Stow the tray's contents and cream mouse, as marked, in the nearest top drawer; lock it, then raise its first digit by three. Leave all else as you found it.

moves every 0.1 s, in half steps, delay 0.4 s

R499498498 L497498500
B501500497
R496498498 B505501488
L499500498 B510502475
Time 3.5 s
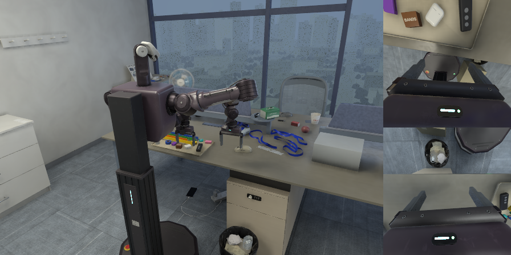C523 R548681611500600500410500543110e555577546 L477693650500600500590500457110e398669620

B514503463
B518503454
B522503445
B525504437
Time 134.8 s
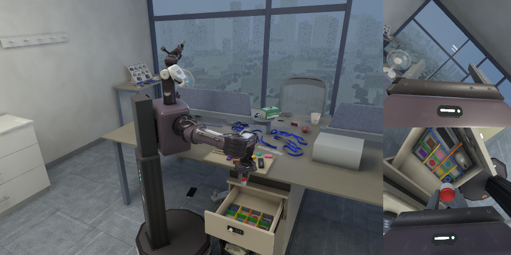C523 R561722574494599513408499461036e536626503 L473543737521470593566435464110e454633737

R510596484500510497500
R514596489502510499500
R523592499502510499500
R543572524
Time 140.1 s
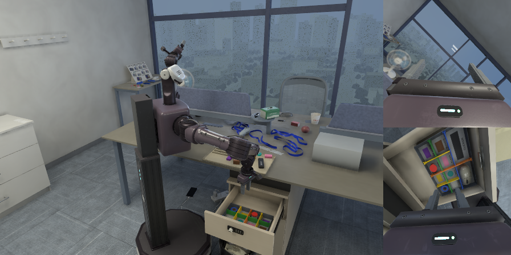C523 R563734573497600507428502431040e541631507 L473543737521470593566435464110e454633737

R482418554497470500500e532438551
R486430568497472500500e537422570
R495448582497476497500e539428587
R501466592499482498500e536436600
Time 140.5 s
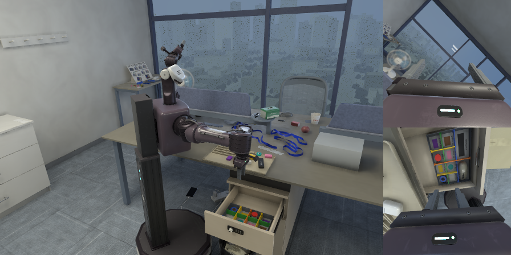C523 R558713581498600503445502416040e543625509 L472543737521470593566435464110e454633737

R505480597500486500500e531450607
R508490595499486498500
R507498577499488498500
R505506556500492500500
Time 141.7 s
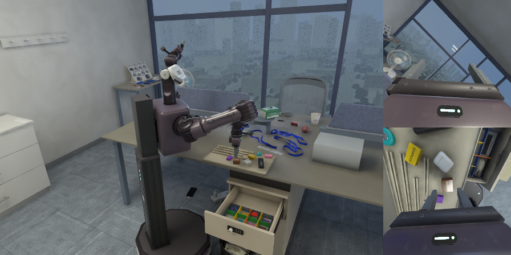C523 R557700619500600500473500404050e557604550 L472543737521470593566435464110e454633737

hold
R499498496
hold
R500500497
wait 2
R500510497
R499522496500500500497
R499536496
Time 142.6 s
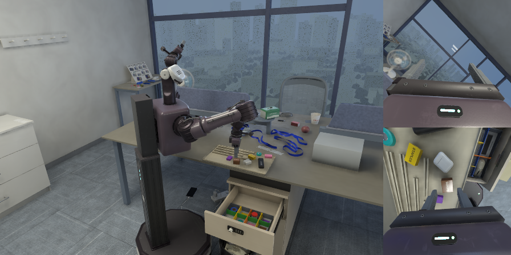C523 R558701619500600500473500404050e557604550 L472543737521470593566435464110e454633737

R500544497
R500540497501498502497
R497528497
R499512498502500499500
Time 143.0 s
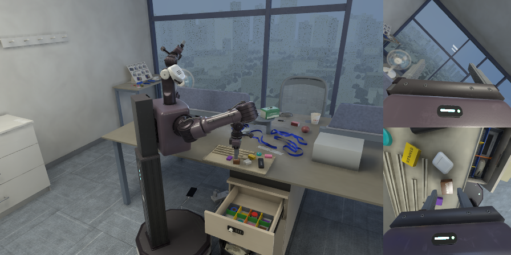C523 R558704619500600500473500404050e557605551 L472543737521470593566435464110e454633737

R499502498
hold
R499498498500500500497
hold
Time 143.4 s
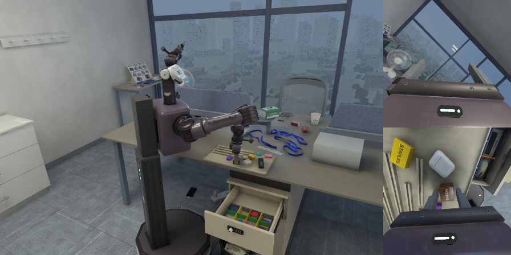C523 R558712618500600500474500404045e559610552 L473543738521470593566435464110e454633737

R500498497500500500497
hold
R499500498500500500497
hold
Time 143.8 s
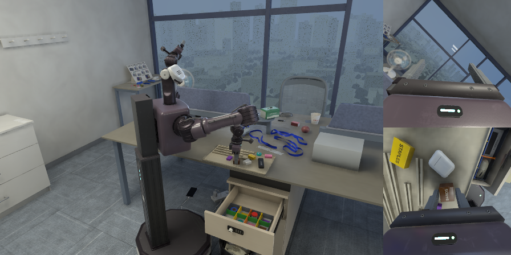C523 R558712619500600500474500404042e559610552 L472543737521470593566435464110e454633737

R499500498500500500497
hold
R499498498500500500497
hold
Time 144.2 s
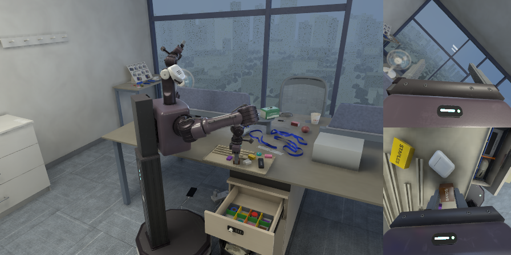C523 R558712619500600500474500404036e559610552 L472543737521470593566435464110e454633737

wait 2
R500488497502500499497
R500474497e495484494
R497452497e491472492
R498434491e486466486
R501442463498502501500
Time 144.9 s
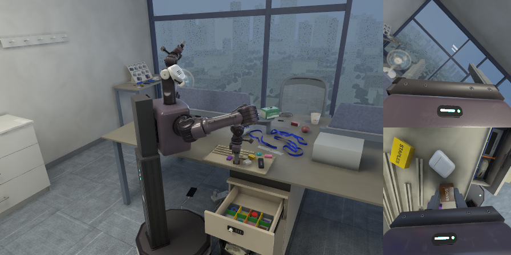C523 R558712619500600500473499404033e559610552 L472543738521470593566435464110e454633737

R502462431500504500500
R504484408500506500500
R507502398501506502500
R510516399500506500500
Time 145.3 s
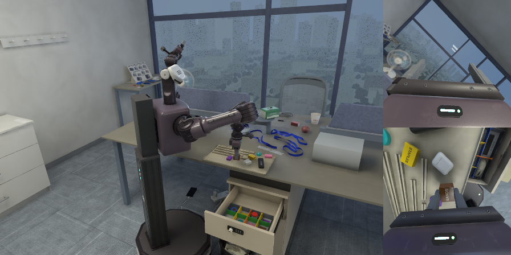C523 R558702618501600500474500404033e557604549 L472543738521470593566435464110e454633737

R512526405498506501500e466526422
R515544415498506501500e470528439
R520560427499508498500
R524574441499508498500
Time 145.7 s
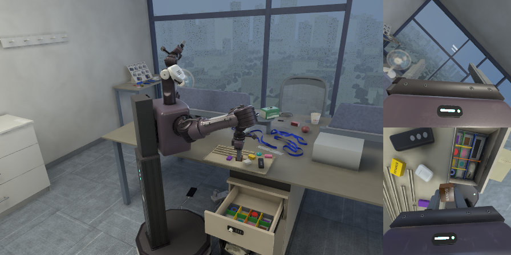C523 R559698600500600501470501405033e551605530 L472543737521470593566435464110e454633737

R526584456500506500500e498552481
R526590466500506500500e503562487
R527592470499506498500e505560493
R527590473500506497500e508552504
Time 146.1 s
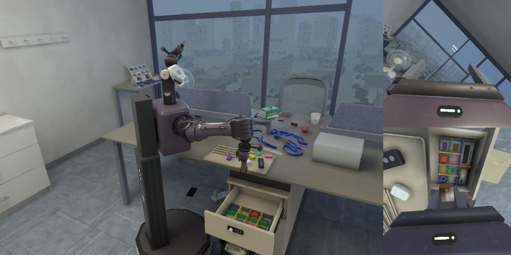C523 R563707581500600500465500406033e545613514 L472543737521470593566435464110e454633737

R527590473502506499500e509544508 Le497502500
R527590473502504499500
R525590471500504500500
R528588471500506500500
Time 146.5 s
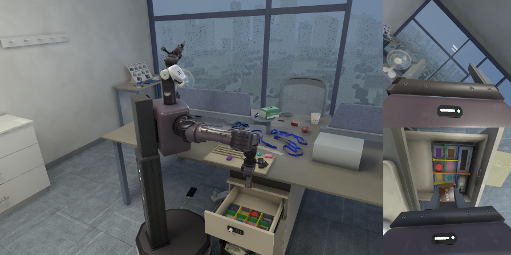C523 R569728572500600500460500408033e545625511 L473543737521470593566435464110e454633737

R530588470500506497500e511546522
R535584464500508497500
R538578461502508499500
R533568468502506499500
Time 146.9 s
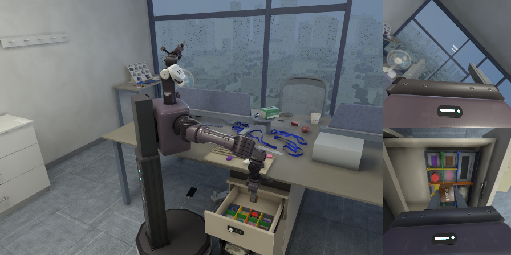C523 R576749566499600500457499410033e547634514 L473543737521470593566435464110e454633737

R522560477500504500500
R511542488
R502526496
R500510500500502497500
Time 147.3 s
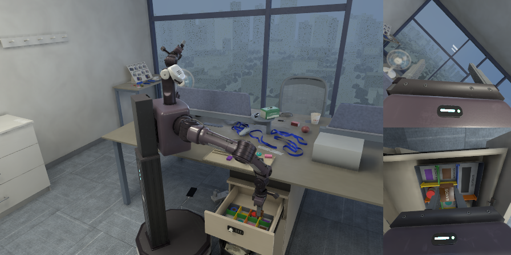C523 R584768558500600500452500412033e549643520 L473543737521470593566435464110e454633737

hold
hold
R499498498
R499500498
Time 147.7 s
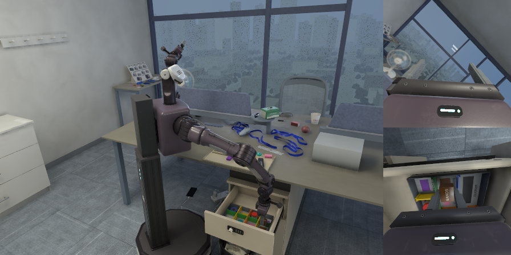C523 R587778555499600500450500413033e551650525 L473543737521470593566435464110e454633737

R498510501
R500522503
R498534501
R497540500
R498534501
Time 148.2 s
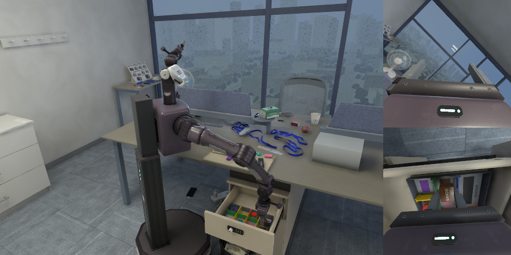C523 R587779555500600500449500414033e550650525 L473543737521470593566435464110e454633737

R500522500500500500504
R499510498
hold
hold
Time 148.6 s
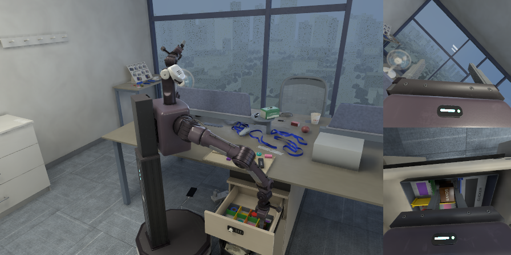C523 R587786555500600500449500414033e551656529 L473543737521470593566435464110e454633737

hold
hold
hold
hold
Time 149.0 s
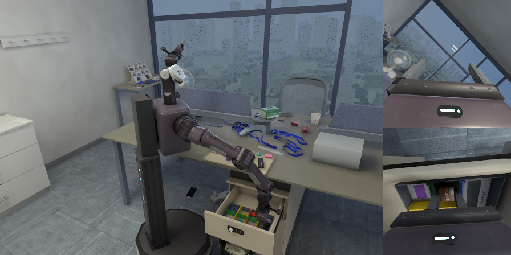C523 R587790555500600500450500414037e551658531 L473543737521470593566435464110e454633737

hold
R498498501
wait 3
R498486501
R498470501
R500444500
R500424500499498498500e504448468
R501422504500488500500
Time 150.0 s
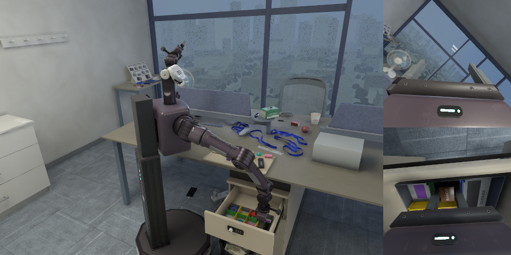C523 R587789555500600500449500414037e551658531 L473543737521470593566435464110e454633737

R498430507498474501500
R498436510498466501500
R496436514500464500500
R490428516500464500500e488472473
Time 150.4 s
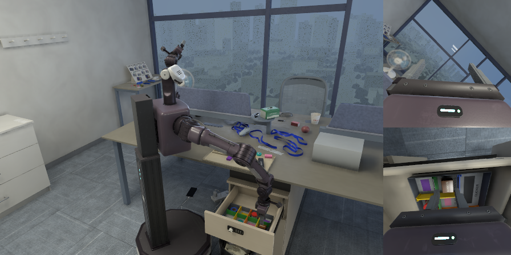C523 R587776556501600500451500413037e551650525 L472543737521470593566435464110e454633737

R483418520500464500500
R472408523500464500500
R466404525501464502500
R464402525500464503500
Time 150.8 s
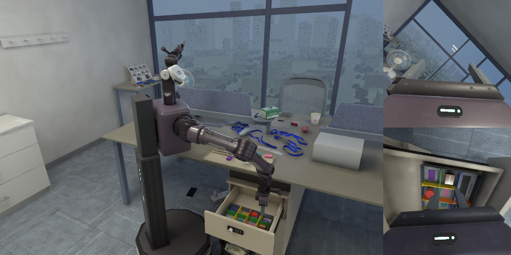C523 R586761558501600500475500403037e550640520 L473543737521470593566435464110e454633737

R465402526498464501500
R463404528500464500500e488468489
R463406528500464500500e492466494
R466412534498464501500e501470502
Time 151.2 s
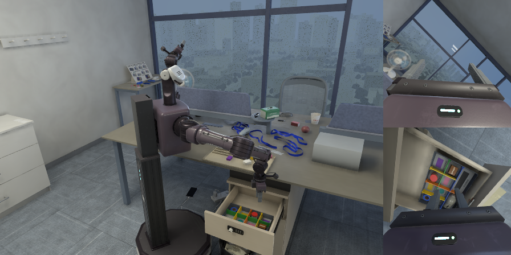C523 R581743563501600500500500400037e545633512 L473543737521470593566435464110e454633737

R463420541500464503507e510472515
R464430551500464503500e518460524
R464438561500466500500e525450539
R463448575500468500500e533444556
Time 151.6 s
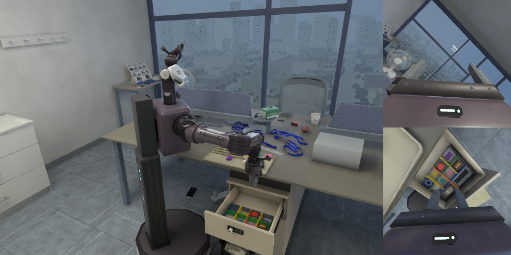C523 R573719570501600500531500405037e541626508 L472543737521470593566435464110e454633737

R462456586500470500500e537436576
R464470595500474500500e539446587
R467482598501476502500e537464594
R469492601501476502500
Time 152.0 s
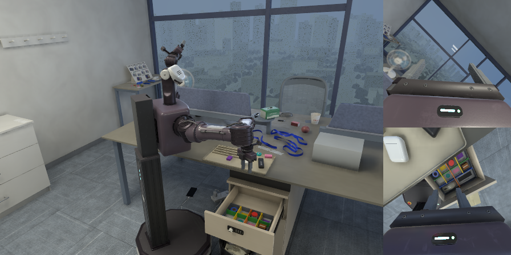C523 R565704582501600500556500417044e544618512 L473543737521470593566435464110e454633737

R468494602501476502500
R468496602500476500500
R469496598500478500500
R474500581503480500500e504492583
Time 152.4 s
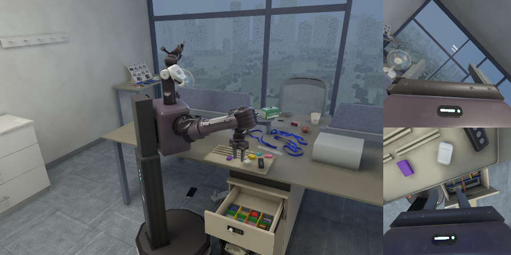C523 R557698603501600500572500430044e552606531 L472543737521470593566435464110e454633737

R482506559503484500500e500498562
R491514533
R496520514
R498514501
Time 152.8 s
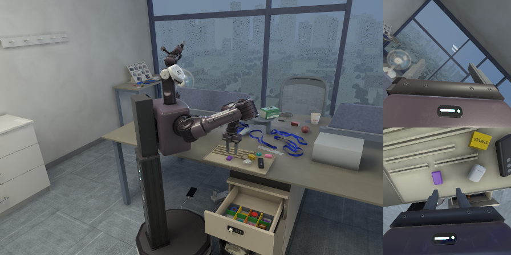C523 R550698626500600499583499444044e557603555 L472543738521470593566435464110e454633737

R500502497500498500500
R499498496
hold
hold
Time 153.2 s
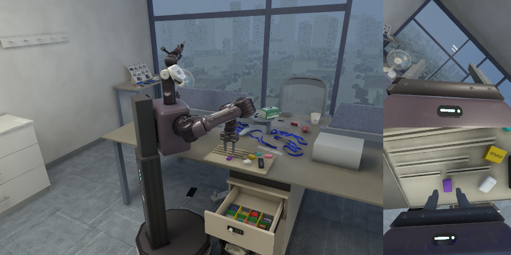C523 R548701633500600500586500448044e557604564 L472543738521470593566435464110e454633737

hold
hold
R500500497
hold
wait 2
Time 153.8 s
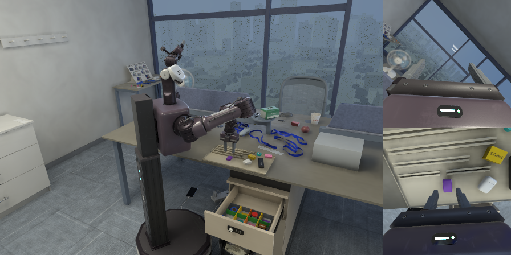C523 R548702633500600500586500449044e557604565 L472543738521470593566435464110e454633737

R499510496
R498524494502500499496
R499538496
R499548496
R499542496500500500495
R499528498
R499514498
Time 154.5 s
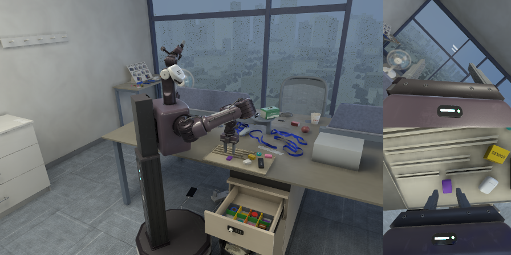C523 R548704632500600500586500449044e558606565 L472543738521470593566435464110e454633737

hold
hold
R497498497500500500496
hold
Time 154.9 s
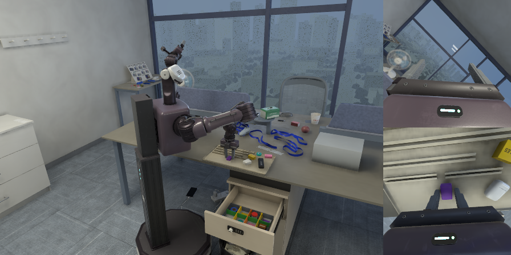C523 R548713632500600500586500449037e559611566 L472543738521470593566435464110e454633737

R499498498500500500496
hold
R499498498500500500496
hold
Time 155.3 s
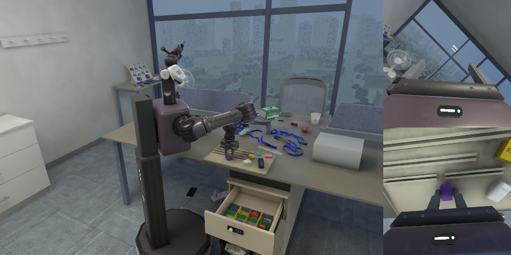C523 R548714632500600500586500449033e559611567 L472543737521470593566435464110e454633737

hold
hold
R500488497502500499496
R500472497
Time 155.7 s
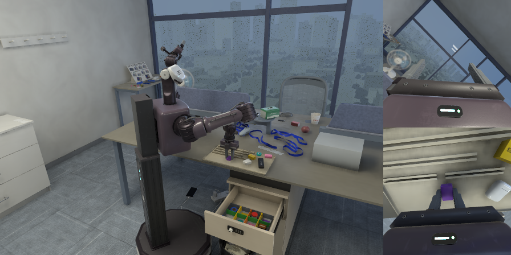C523 R548714632500600500586500449028e559611567 L472543738521470593566435464110e454633737

R499448498
R498432491500502500500e489462483
R500442459501510502500e490468451
R503462425501518502500
R505482402501524502500
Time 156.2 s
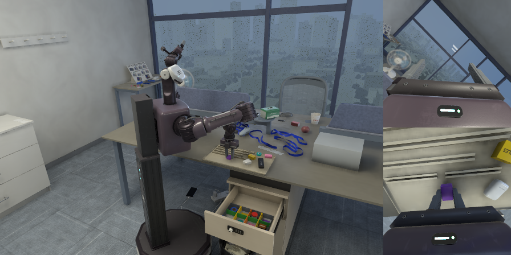C523 R548712632501600500586499449028e559610566 L472543738521470593566435464110e454633737

R504498395501526502500
R503504397501526502500
R504506395500526500500
R508516397500528500500e459526397
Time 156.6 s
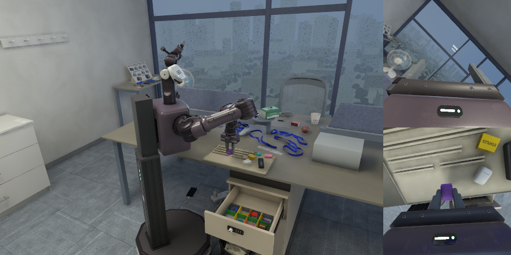C523 R549699624501600501582500443027e557603554 L472543738521470593566434464110e454633737

R513528403503530500500e452534405
R519540417503532500500
R524550428501534502500
R530560442500536500500
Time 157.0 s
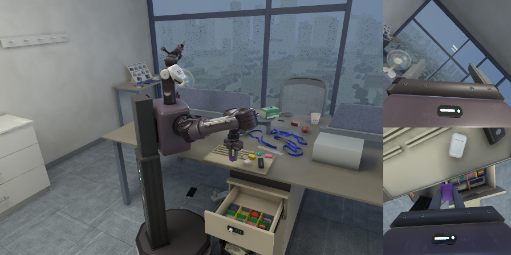C523 R550699603500600502571502429027e552608529 L473543737521470593566435464110e454633737

R533566455502536499500
R534576466503534500500e493542488
R537584472503534500500e499544493
R541588477502534499500e508536504
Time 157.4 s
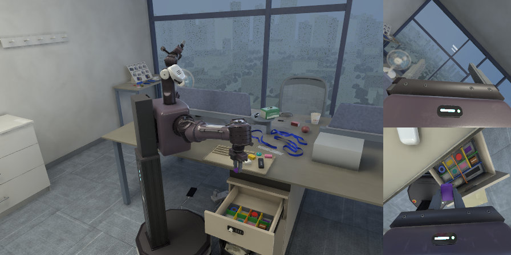C523 R555708582500600504549504413027e542617510 L472543737521470593566435464110e454633737

R542588481503534497500e513536513 Le497502500
R540590482504536499500
R542590481504536499500
R544588484503534500500
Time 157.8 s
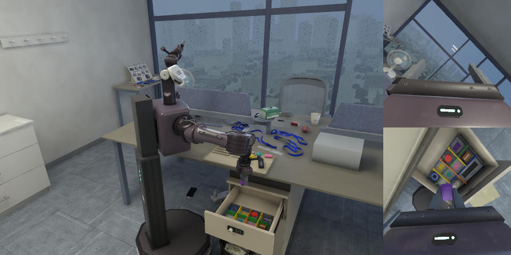C523 R563725573500600506523505403027e540626506 L472543737521470593566435464110e454633737

R547584487503534500500
R552576494503534497500
R554566499503534497500
R555558504503534500500
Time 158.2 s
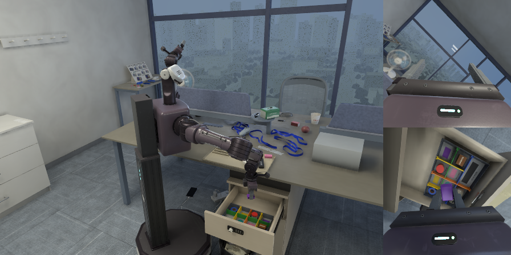C523 R572746569502600507496507400027e543634510 L473543737521470593566435464110e454633737

R556554505503534500500
R548552507503528500500
R532548507502520499500
R518538506
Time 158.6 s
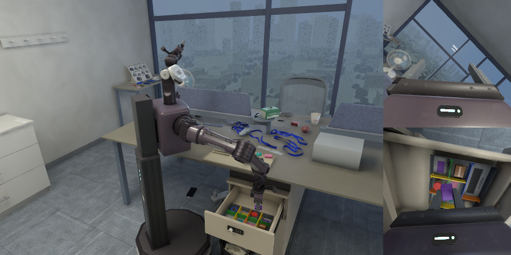C523 R584764567504600508470509405027e549642518 L473543737521470593566435464110e454633737

R507526502
R501512502
hold
R497498500500500500500
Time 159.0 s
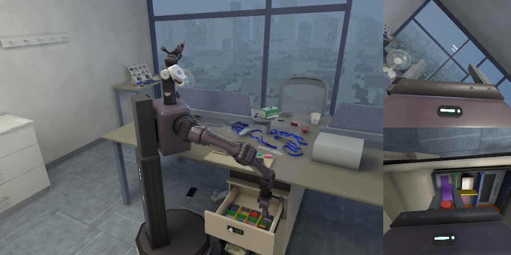C523 R594775568505599509451510413027e552651529 L473543737521470593566435464110e454633737

hold
R500498500
R500498500
R498504501
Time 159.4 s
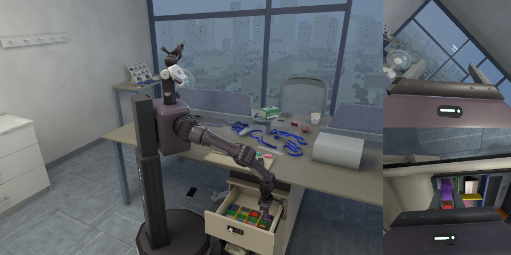C523 R595780569506599509449511414027e552654532 L472543737521470593566435464110e454633737

R500514503
R501528504
R501540504
R501538504
R503528503
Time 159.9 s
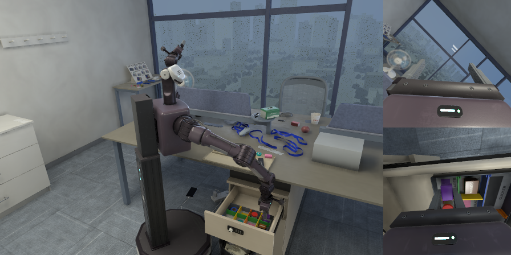C523 R595781569506599509449510414027e552655532 L472543737521470593566435464110e454633737

R501516502502500499510
R500504500500500500507
R497500500500500500500
hold
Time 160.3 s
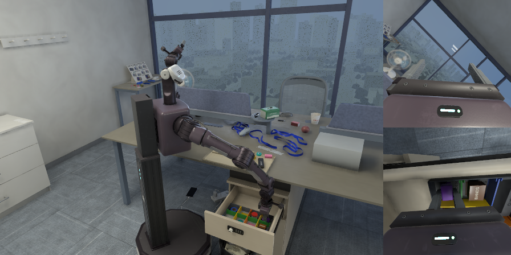C523 R596789570505599509449510414027e552661538 L473543737521470593566435464110e454633737

hold
hold
hold
hold
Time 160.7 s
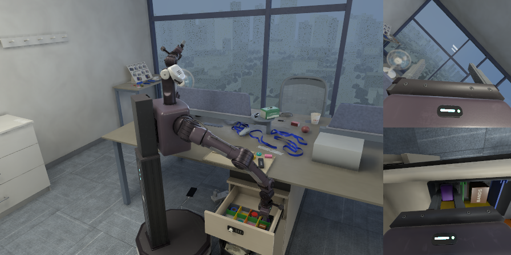C523 R596791570506599509449511414028e552663540 L472543737521470593566435464110e454633737

hold
hold
R500496500
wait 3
R497488500e506488501
R496472498
R495446494
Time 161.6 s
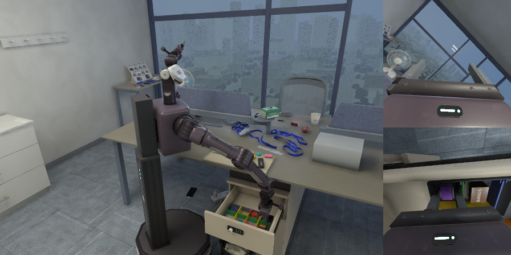C523 R596791570506599509449511414034e552662540 L472543737521470593566435464110e454633737

R490428485500498500500
R472436463498488501500
R452452441497476500500
R443450446497470500500
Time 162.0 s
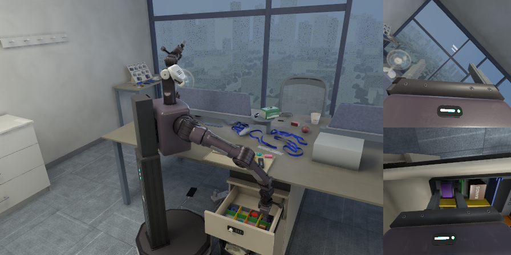C523 R596787570506599509449511414034e552659538 L473543737521470593566435464110e454633737

R442440468497472500500
R449426498498478501500
R456414526498484501500
R461408537498486501500e488462479
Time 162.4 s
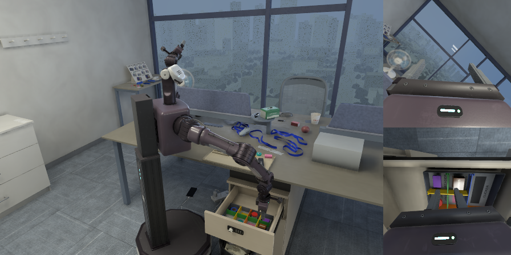C523 R588773561505600508460510409034e550648523 L473543737521470593566435464110e454633737

R462408539497486503500
R464408538498488501500
R462408536497488500500
R461406537497488500500
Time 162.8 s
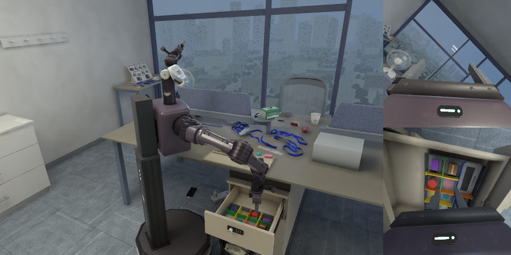C523 R578756562504600508476509403034e544638511 L472543737521470593566435464110e454633737

R462406539498488501500
R462408539498486501500
R462410539498486501500e511470514
R467410545498488501500
